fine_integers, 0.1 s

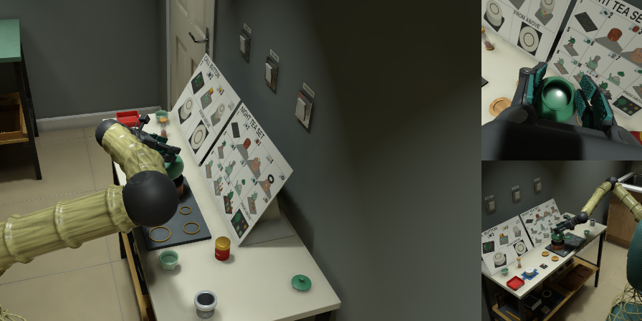R 759 -13 189, 83 9 -55, 11 -99 0, 61. Base. Camera 125 -1215 1099, 51 65 -57, 82 -57 7
75924,-1274,18941,-27138,-1471,-14662,6125,0,0,0

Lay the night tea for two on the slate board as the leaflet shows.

75943,-1309,18518,-27114,-1489,-14612,5132,4,2,2
